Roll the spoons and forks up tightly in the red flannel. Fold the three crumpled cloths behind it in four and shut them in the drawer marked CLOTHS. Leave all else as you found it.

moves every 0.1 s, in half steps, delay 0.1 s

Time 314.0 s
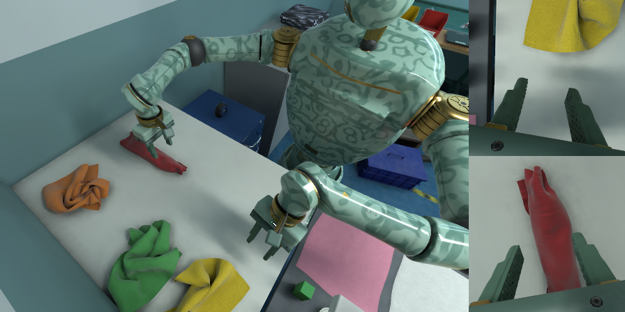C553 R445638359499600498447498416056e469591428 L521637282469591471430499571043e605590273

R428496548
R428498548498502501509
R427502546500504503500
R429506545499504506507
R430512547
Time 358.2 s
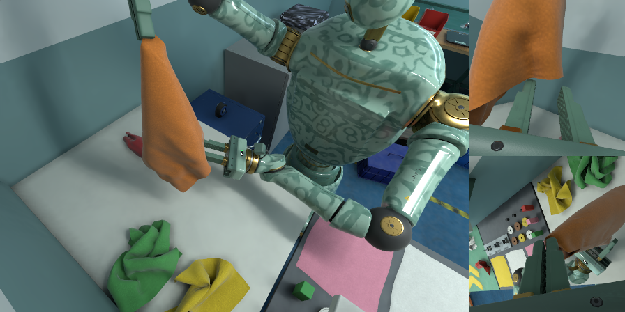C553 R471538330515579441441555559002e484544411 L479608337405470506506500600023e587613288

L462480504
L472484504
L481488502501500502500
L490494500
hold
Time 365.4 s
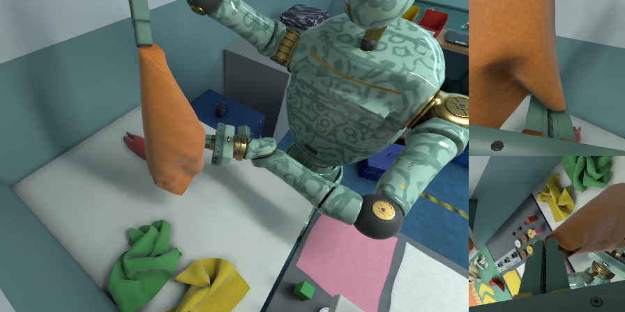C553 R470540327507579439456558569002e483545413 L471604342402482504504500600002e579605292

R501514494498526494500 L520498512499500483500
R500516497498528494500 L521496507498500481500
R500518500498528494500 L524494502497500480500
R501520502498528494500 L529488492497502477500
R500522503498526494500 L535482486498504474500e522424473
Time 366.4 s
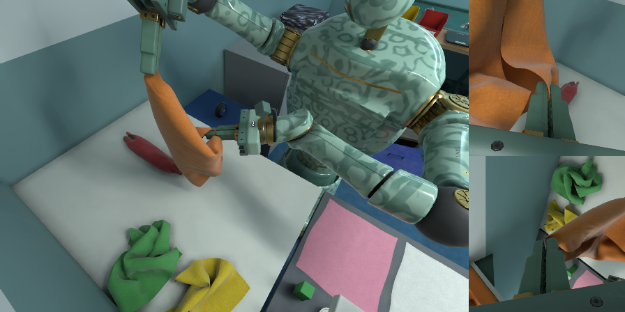C553 R469550326485577438500563578003e479548422 L488597339403522508509500600002e590576281

R498524504499518496500 L549472469495510471500e566392497
R498524504499518496500e500498513 L550470466495510471500e570390512
R498524504499516496500 L550472466495510471500e567396521
R499522506498514497500 L545472467495510474500e566398533
R499524506499514496500 L541472465495510474500e557416534
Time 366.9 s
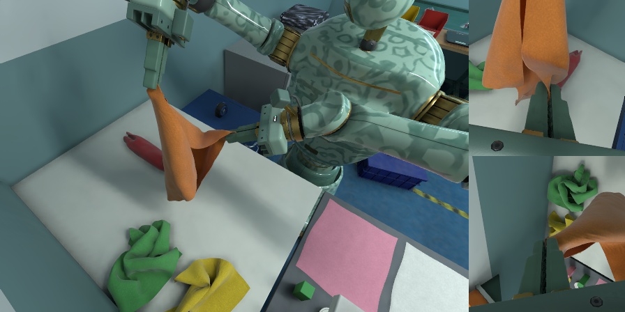C553 R468557327477576440515564575003e478548425 L502590330413547515517500599002e607550281

R501524507499514496500 L537470459495512474500e548456516
R501522507499512496500 L534470459494514476500e537498492
R502522509499510496500 L534472459493516478500e524522479
R502522509499510496500 L531474458493518478500e514526479
R504520512499510498500 L530474457493520478500
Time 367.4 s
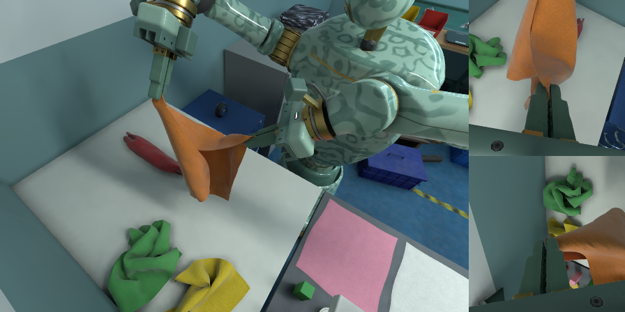C553 R468564328473577442526564572003e477550428 L512583320427565521528500596002e619541283

R504520512499510498500 L528474455493520478500
R506520511499508496500 L526474452491520479500
R506520511499506496500 L523476452491520482500
R504518512 L520480457491520485500
R503514510499502498500 L516484462492516486500e483510498
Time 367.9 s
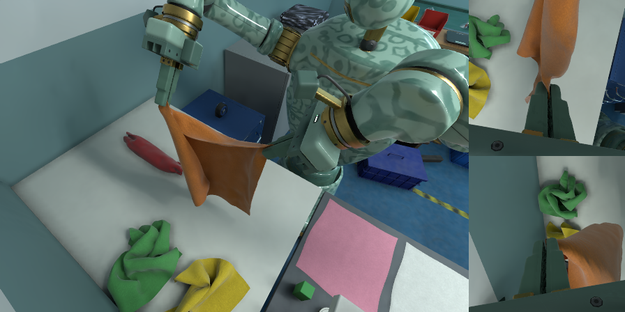C553 R469569331471577443534564569003e477552431 L519576308445579527545500589002e619545280

R503510508499502498500 L511488471494512489500e482512496
R502506506 L507490479495508494500e488510497
R502502503 L504494489e490508497
Le497502500
L502500499499500498500
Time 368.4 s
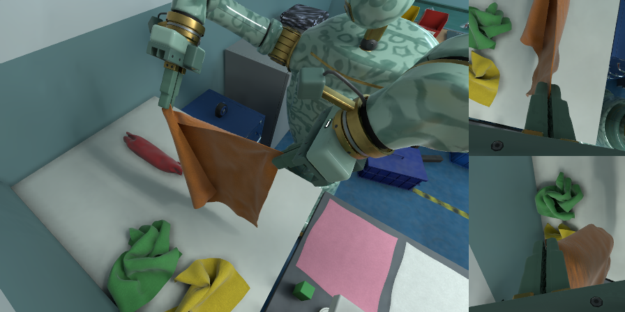C553 R469572333470577443535564568003e476553433 L522573301454584529554500584002e616547279

hold
hold
hold
hold
hold
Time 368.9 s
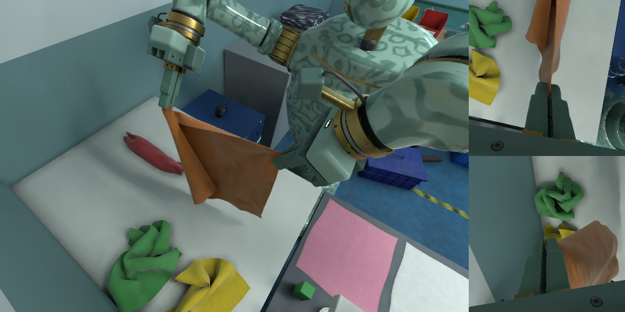C553 R469572333470577443535564568003e476553433 L522574301455585528554500584002e616547280

hold
hold
hold
hold
hold
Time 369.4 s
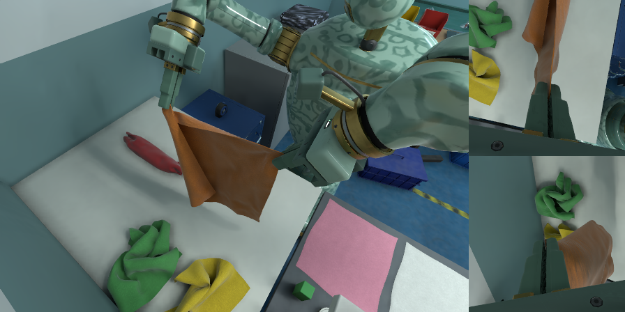C553 R469572333470577443535564568003e476553433 L522574301455585528553500584002e616547280

hold
hold
hold
hold
hold
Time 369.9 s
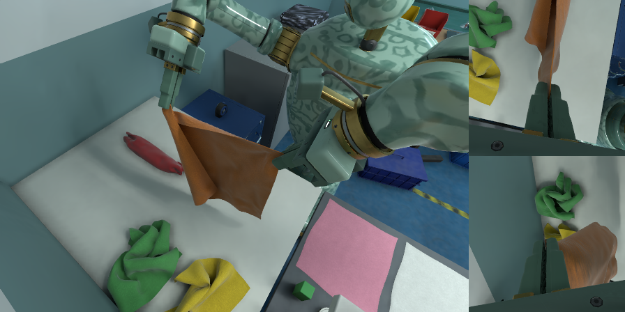C553 R469572333470577443535564568003e476553433 L522574301455585528553500584002e616547280

hold
hold
hold
hold
hold
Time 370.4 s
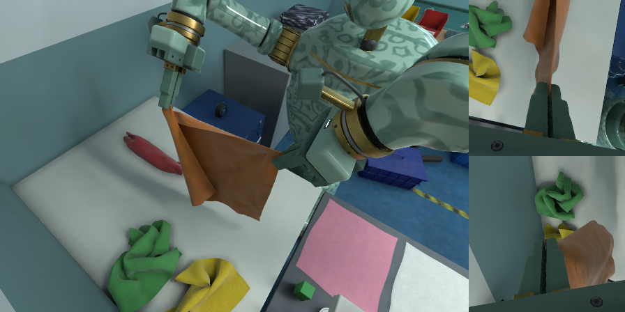C553 R469572333470577443535564568003e476553433 L522574301455585528553500584002e616547280

hold
hold
hold
hold
hold
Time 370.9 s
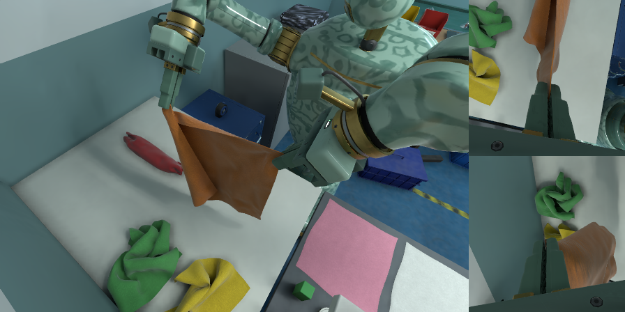C553 R469572333470577443535564568003e476553433 L522574301455585528553500584002e616547280

hold
hold
hold
hold
hold
hold
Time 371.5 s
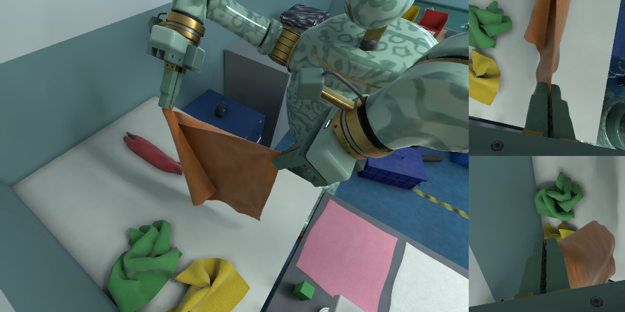C553 R469572333470577443535564568003e476553433 L522574301455585528553500584002e616547280

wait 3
R500498503 L498500501
R495498504499502498500 L494500502 B498501501
R489498506 L488498501500502500500 B496501503
R485498507500502500500 L484498502 B494502506
R479498509500504500500 L474498502500504500500 B492503508
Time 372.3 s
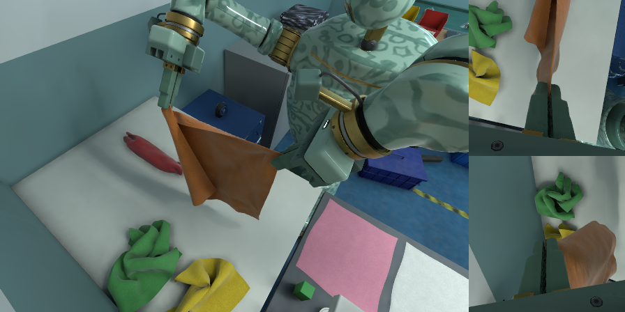C553 R469572333471577443536564568003e476553433 L522574301455585528554500584002e615547281

R473500508500504500500 L468500502 B490503509
R469500512500504500500 L464498505500504503500 B489504510
R464498515500506500500 L458498508500504503500 B487504512
R463498514 L455498504500506500500 B486505513
R461498512500506503500 L455498504500506500500 B485505514
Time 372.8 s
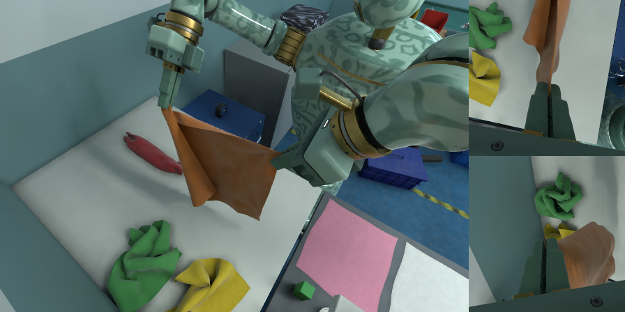C553 R469572333471577443536564568003e480555433 L522574301455585528554500584002e615548286

R458498515498506501500 L452498504498504501500 B485505514
R458498515500506500500 L452500504500504503500 B485505514
R458498515500506500500 L454498506500506503500 B485505513
R463500511 L457500503 B486504512
R467498513500504500500 L458498505500504500500 B487504512
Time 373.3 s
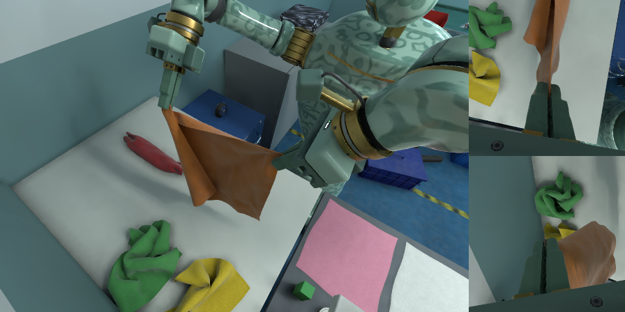C553 R469572333471577443536564568003e485557432 L522574301455585529554500584002e614550296

R467498513500506500500 L461498505 B488504511
R473498511 L470500503498502501500 B490504509
R479498509 L477498503498502501500 B492503507
R485500504498502501500 L481498502 B494502506
R490500503 L487498503500502500500 B496501504
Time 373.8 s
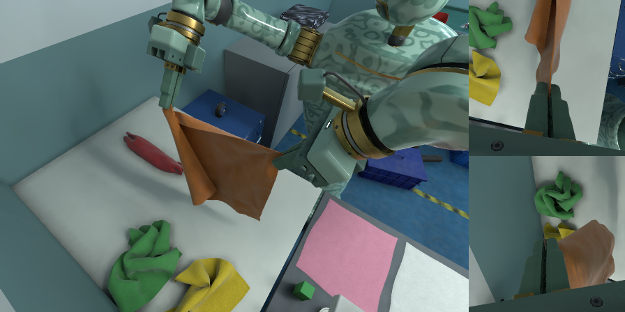C553 R470572333471577443535564568003e490559431 L523574301455585528553500585002e612552307

R497498502500502500500
hold
hold
hold
hold
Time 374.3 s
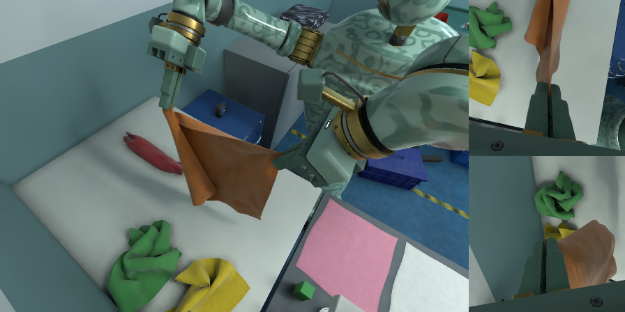C553 R470572332471577443535564568003e490559431 L522574301455585528553500585002e610553309

hold
hold
hold
hold
hold
R497500492 L497500490494496505500
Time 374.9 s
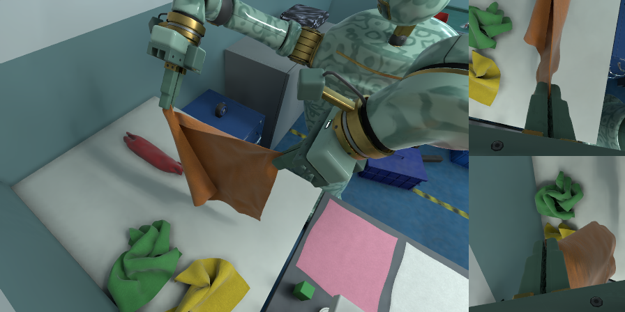C553 R470572332471577443535564568003e490559431 L522574301455585528553500585002e610553309

R491504482 L490504477486492508500e515506483
R486510473 L485508464480490513500e522514476
R483516468 L481516459475486517500e527516466
R482526471 L482526458472484519500
R486538475 L486538465472484519500
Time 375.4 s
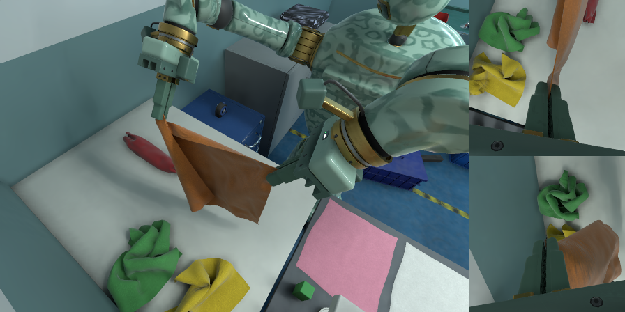C553 R466575326471577443535564568003e490559426 L519576293445583510545519587002e614555305

R495550486498498501500 L494550482478488517500
R502560499 L500560497486490511500
R505564506500496500500 L505564506492494506500
R507564509500494500500 L507566512495496504500
R512562519500494500500 L513562517
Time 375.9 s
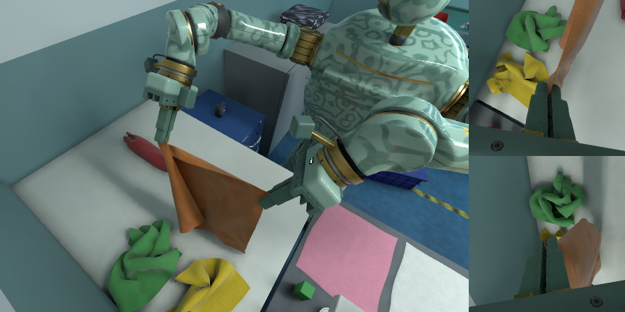C553 R465590324472577442533564569003e488566426 L518591290436576492533537587002e624560296

R519558528500496500500 L520558525499500498500
R527552535 L525550536498500497500
R531546539502496499500 L529548538496500495500e518494494
R530546542 L531546539
R530546542 L531546539
